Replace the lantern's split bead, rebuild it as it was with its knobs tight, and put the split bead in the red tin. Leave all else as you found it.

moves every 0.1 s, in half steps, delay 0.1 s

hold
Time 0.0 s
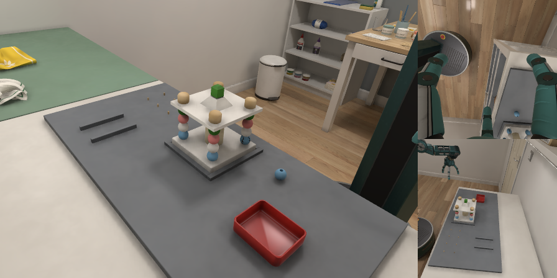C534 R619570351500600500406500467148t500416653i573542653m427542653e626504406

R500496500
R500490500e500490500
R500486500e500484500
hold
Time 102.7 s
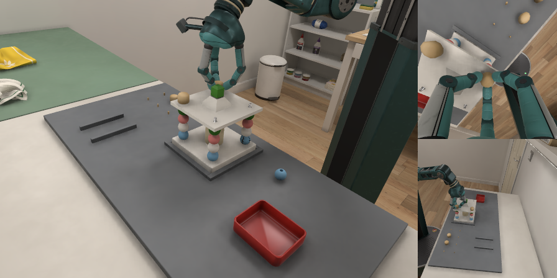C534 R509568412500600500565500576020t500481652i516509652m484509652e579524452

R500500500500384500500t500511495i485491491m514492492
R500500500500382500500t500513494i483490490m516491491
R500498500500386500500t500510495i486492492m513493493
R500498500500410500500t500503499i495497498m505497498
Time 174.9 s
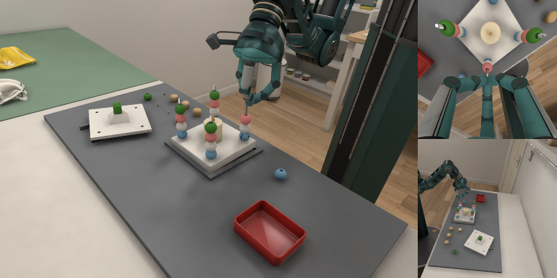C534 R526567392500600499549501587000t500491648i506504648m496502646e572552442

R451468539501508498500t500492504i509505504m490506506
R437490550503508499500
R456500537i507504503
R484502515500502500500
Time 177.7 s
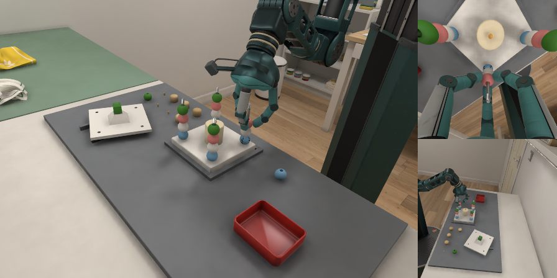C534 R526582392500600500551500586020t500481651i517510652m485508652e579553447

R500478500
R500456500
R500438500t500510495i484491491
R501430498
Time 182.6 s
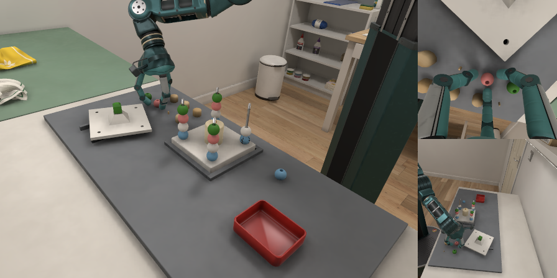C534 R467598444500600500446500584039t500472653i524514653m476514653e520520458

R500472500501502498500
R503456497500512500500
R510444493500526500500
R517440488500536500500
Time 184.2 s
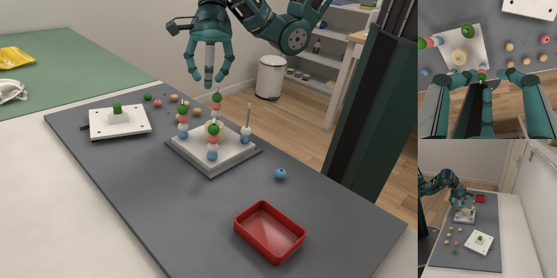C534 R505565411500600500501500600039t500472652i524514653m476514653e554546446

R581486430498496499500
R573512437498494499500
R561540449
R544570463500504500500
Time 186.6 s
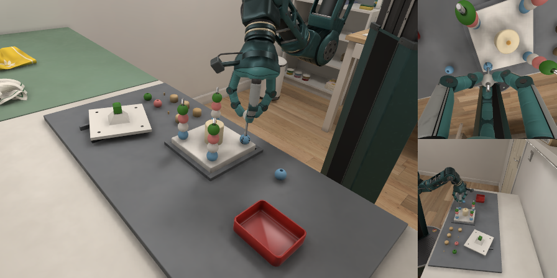C534 R526575393500600500507500600019t500482651i516509652m485509651e573552445

R499434502501502498500
R489444510500508500500
R475454521500514500500
R450474541500522500500
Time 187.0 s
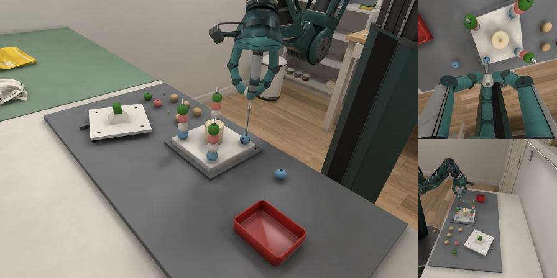C534 R525562394500600500511500599019t500482651i516509652m485509651e566550440

R427492557501528498500
R413508568500530500500
R410518571500532500500
R412528571502532501500t500511495i483489490m514492492
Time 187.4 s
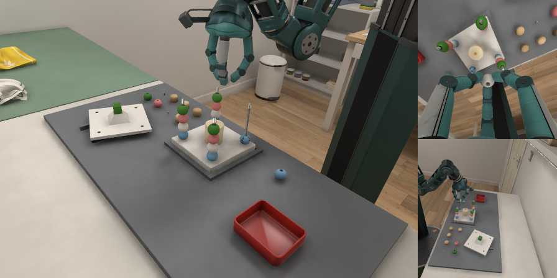C534 R510561406501600499530500595019t500482651i516509652m485509651e559548442

R414532570502532501500t500513494i481488488m516491491
R415538569501532503500t500514493i479487487m518490489
R416542567501534503500i479487487
R420552564501532503500i479487487
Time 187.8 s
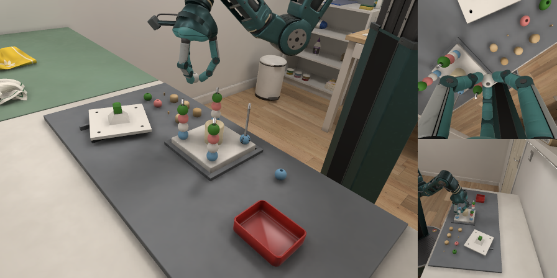C534 R492568421501600499551500586018t500483651i516509652m485508651e555547448

R423560561501532503500i479487487
R438570548500530500500
R455572534501528503500
R476560519501520503500
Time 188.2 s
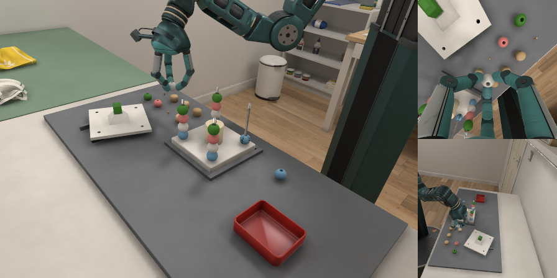C534 R478581432502600499569499572018t500483651i516509652m485508651e551546452

R490542507501512503500
R498520499
R501508498t500509496i485490491m512494494
Ri485490491m512495494
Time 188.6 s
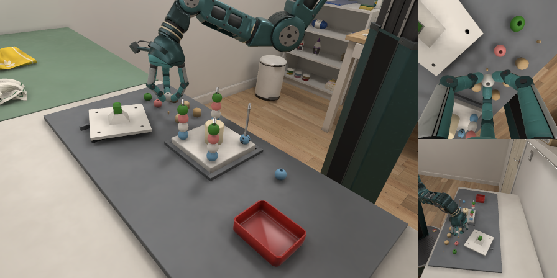C534 R475588434500600500575500566018t500483651i516509652m485508651e552546453

Ri485490491m512495494
Ri485490491m512494494
R501508498i485490491m512495494
R501518498i485490491m512495494
R501530498i485490491m512495494
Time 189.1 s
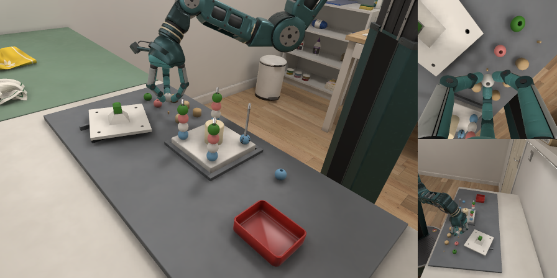C534 R475589434500600500575500567019t500483651i516509652m485509651e552546453

R499536497i485490491m512495494
R498534499i485490491m512495494
R500528500t500507497i488492494m509496496
R500518500t500502499i496497498m503499499
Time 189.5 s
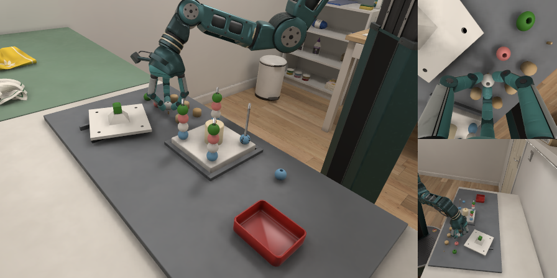C534 R475596433500600500575500567019t500483651i516509652m485509651e553547453

R500512500t500499500i501500500m499500500
Rt500499500
Rt500498500i501501500m499501500
Rt500498500i502501500m498501500
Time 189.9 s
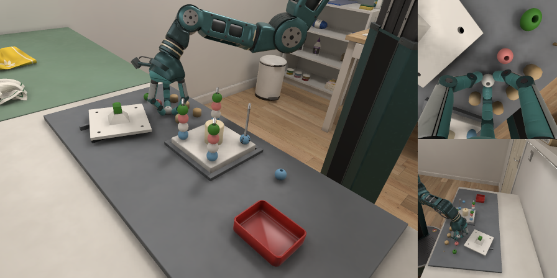C534 R475599434500600500575500567022t500481652i518510652m484509652e554547453

Rt500494500i505503500m494503500
Rt500493500i506503499m493504500
Rt500494501i504503500
Rm497502501
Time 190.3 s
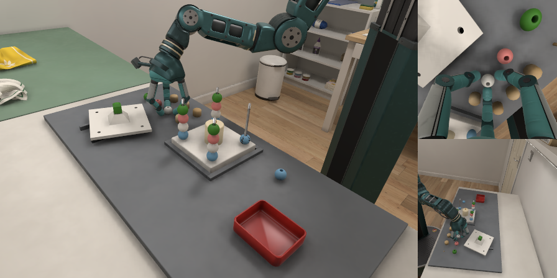C534 R475599434500600500575500567033t500475652i522513652m479512652e554547453

R500498500502500501500
R500494500
R501484498
R500474500
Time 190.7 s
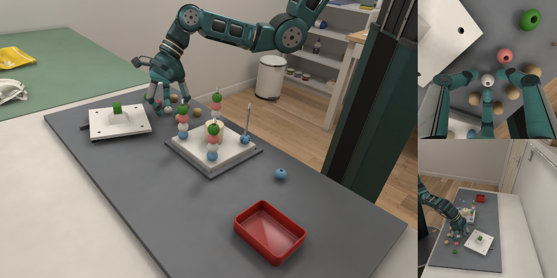C534 R475598434500600500575500567039t500472653i524514652m476514653e554547453

R503458499
R506438496500498500500
R517420486500494500500
R529408476500492500500
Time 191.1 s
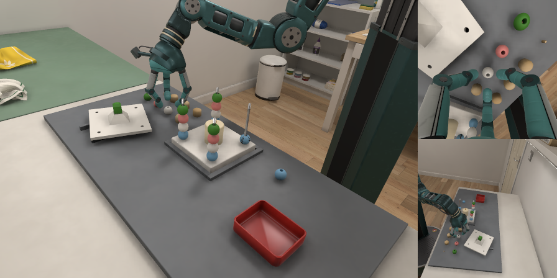C534 R476590433499600500574500567039t500472653i524514652m476514653e553547453

R542410467501492498500
R552416458501492498500
R562426452501492498500
R566434447499492497500
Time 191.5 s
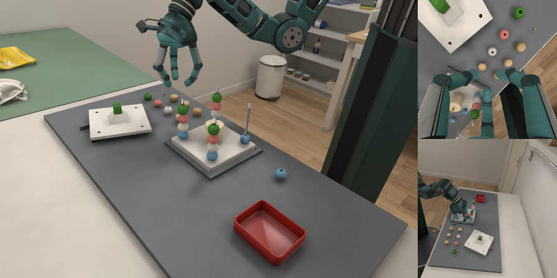C534 R484571427499600501570500571039t500472653i524514652m476514653e553546450

R571440442499492497500
R573444442501492498500
R577452439501492498500
R578460437499492497500
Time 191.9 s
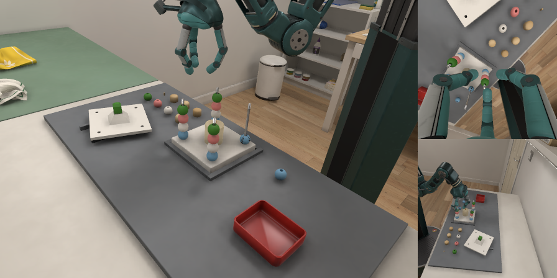C534 R498558415499600501566500575039t500472653i524514652m476514653e555547444

R578480437498490499500
R577500439500488500500
R570530444501488498500
R559558453501488498500
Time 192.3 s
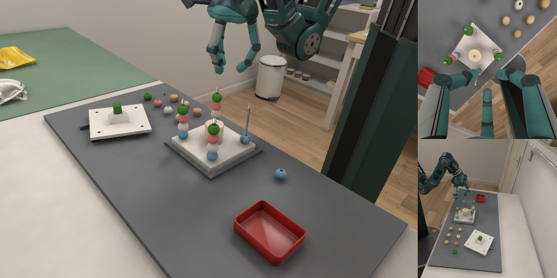C534 R514553402499600501561500580039t500472653i524514652m476514653e560547438

R545582466498490499500
R531596475
R520602485498498499500
R513602491500498500500
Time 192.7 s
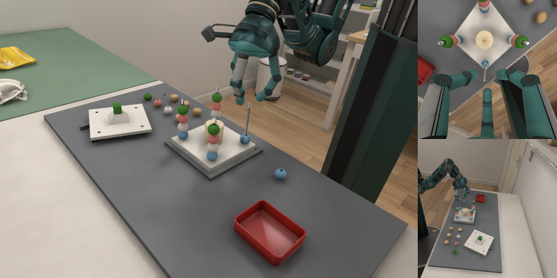C534 R524569394500600501555500583039t500472653i524514652m476514653e573552443

R507590494
R503572497499498502500t500501500m501500500
R500550500t500506500i495497500m506497500
R500530500t500508500i493496500m507496500
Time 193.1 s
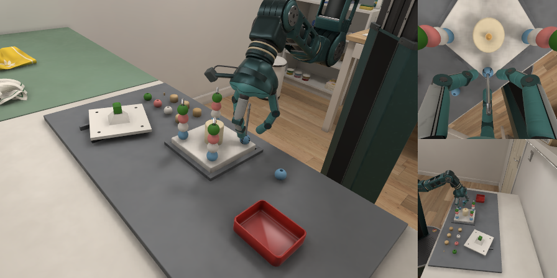C534 R526587392500600501554499584038t500472653i524514652m476514653e580554449

R500518500498500499500t500504499i494497498m506497498
R500512500t500502500i499499500m502499500
Rt500504500i496498500m503498500
R500502500t500505498i495497498m506497498
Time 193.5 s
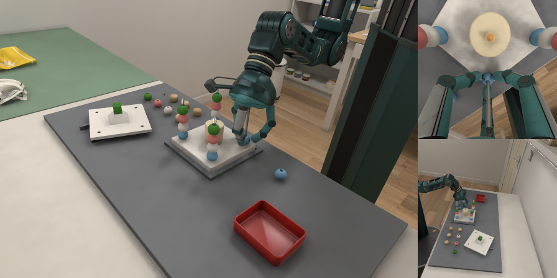C534 R526592392500600500554500584025t500479652i518510651m483510652e582554450

Rt500510496i487493494m513492494
Rt500511494i485492492m514492492
Rt500508497i489494495m510494495
Rm509495495
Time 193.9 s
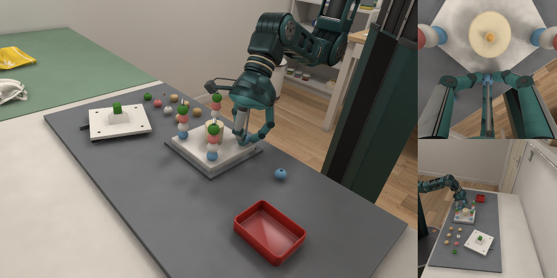C534 R526593392500600500554500584019t500482651i516509651m486508651e582554450

hold
R500492500
R500482500
R500460500500498500500
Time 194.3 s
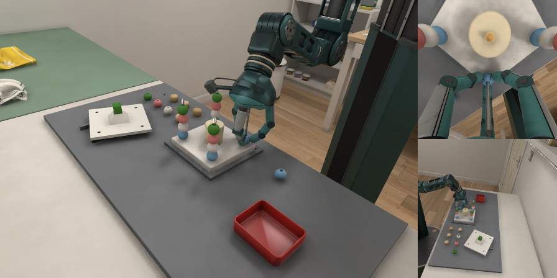C534 R526592392500600500554500584019t500482652i516509652m486508651e582554450

R500438500
R500422500
R500414500501498498500
R500414500t500509495i488492493m510494494
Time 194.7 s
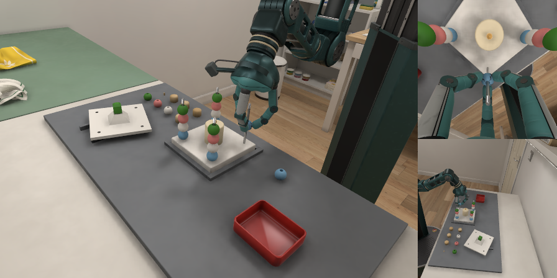C534 R526581392499600500553500585019t500482652i516509652m486508651e579553447

R500418500t500511495i486491492m512493493
R501438489500496500500t500512494i484490491m514492492
R501460474500490500500i484490491
R501488450501482498500t500508497i490493495m508495496
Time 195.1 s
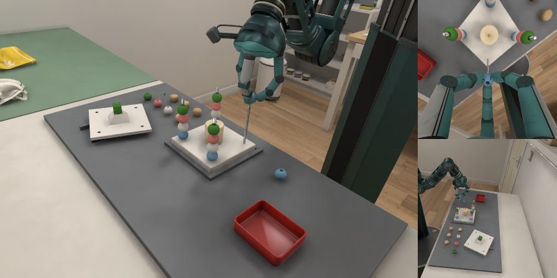C534 R526564392500600500552500586018t500482651i516509651m486508651e571551440

R502508428501476498500i490493495
R504524411500472500500i490493495
R503532402499470502500t500509496i489492494m510495495
R504538401499470502500t500510495i487491493m511493494
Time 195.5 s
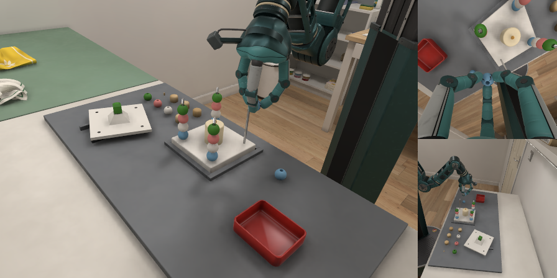C534 R526565378500600501537499593019t500482652i516509652m486508651e567548433

R503542402498468499500t500511495i485490492m513493493
R503542402498468499500t500512494i485490491m514492492
R503544402497468501500i485490491
R505544403497470501500i485490491
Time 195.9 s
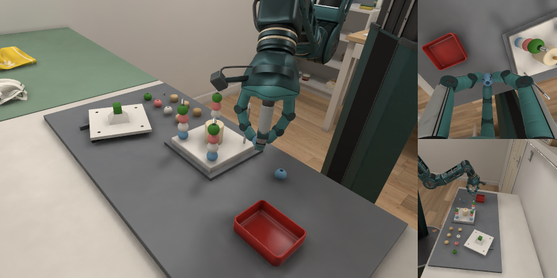C534 R527573358500600501516499599018t500482652i516509651m486508651e564544423

R504546405497470501500i485490491
R502544410497470501500i485489491
R501540421497474501500i485489491
R501532441497480501500i485489491
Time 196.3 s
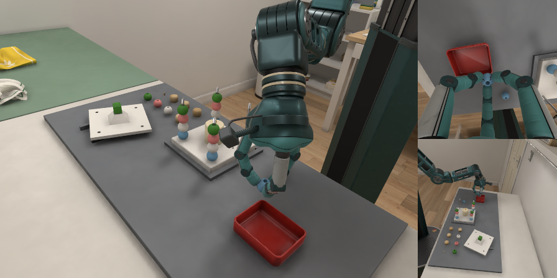C534 R528582339500600501494499600018t500482651i516509651m486508651e561536411

R502524463498486499500i485489491
R499516482498492499500i485489491
Rt500510496i487491493m511494494
Rt500507497i490492495m508495496
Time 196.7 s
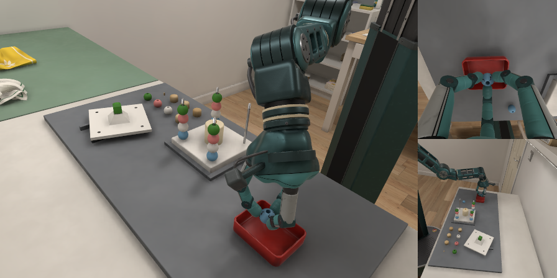C534 R528588329500600501483499599018t500482651i516509651m486508651e558528403

Ri490492495
Ri490492494
R500504500i490492494
R501512503499498502500i490492494
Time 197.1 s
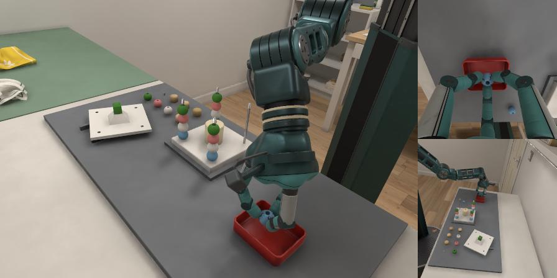C534 R528588329500600500483500598019t500482652i516509652m486508651e558529404

R503522503i490492494
R503530503498496499500i490492494
R501530503i490492494
R499524502500498500500i491492495
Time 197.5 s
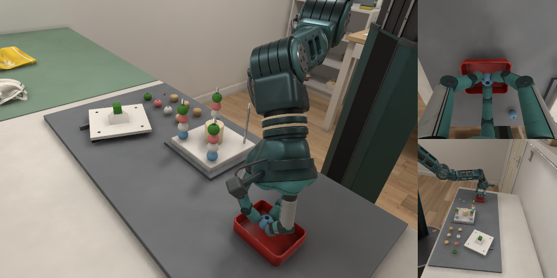C534 R528592330500600500481500598019t500482652i516509652m486508651e558529404

R500516500t500504498i495496497m504498498
R500510500t500499500i500500501m499500500
R500506500i501500500
Rt500498500i501501500m499501500
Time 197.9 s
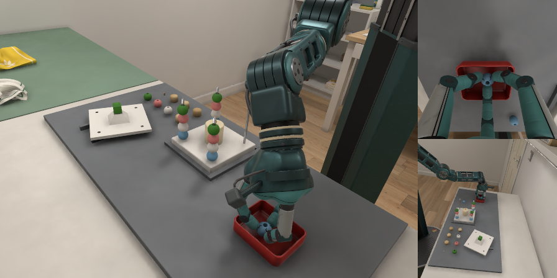C534 R528596330500600500480500598020t500481652i517510652m485509652e558529404

Rt500498500i502501499m498501500
Rt500497500i502501500m497501500
Ri502501500m497502500
Rt500498500m497502500
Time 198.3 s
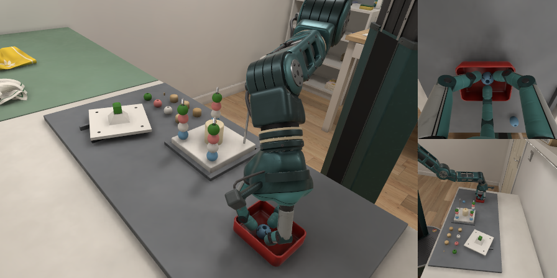C534 R528596330500600500480500598025t500478652i519511652m483510652e558529404

R500498500i502501500
R500494500m498501501
R500486500
R501474503t500499501
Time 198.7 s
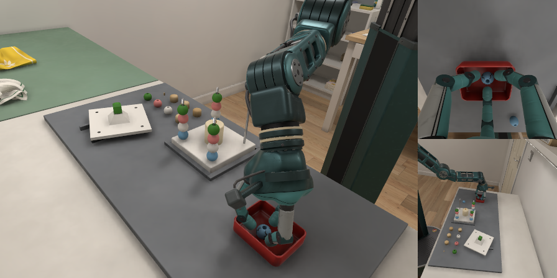C534 R528596330500600500480500598030t500477652i521512652m480512652e558529404

R503466508t500495500i503502500m496502500
R508462521t500496500
R517466545
R528480577
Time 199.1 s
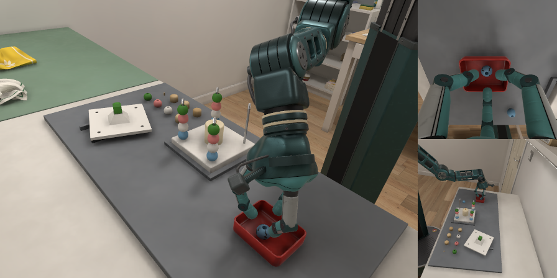C534 R529589332500600499480500598037t500473652i523513652m477513652e559531406

R536494598501498498500
R540506609
R540510609
R537516601
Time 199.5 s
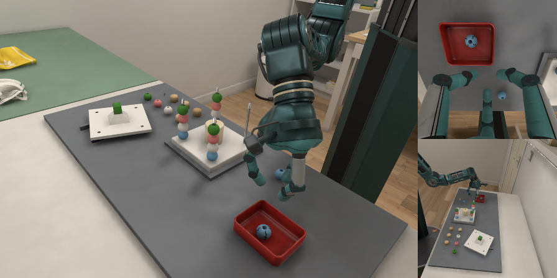C534 R536587350500600499479501598039t500472652i524514652m476514652e567544422

R532518583
R522518557
R512514532
R505508513
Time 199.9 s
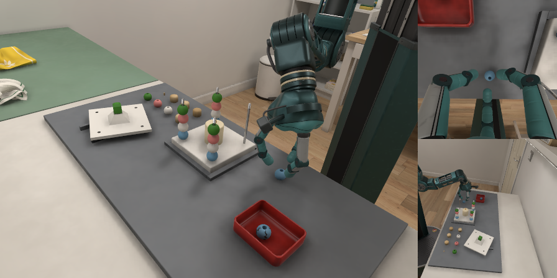C534 R542590367500600499479501598039t500472652i524514652m476514652e575551437

hold
hold
R500508500502500501500
R500516500
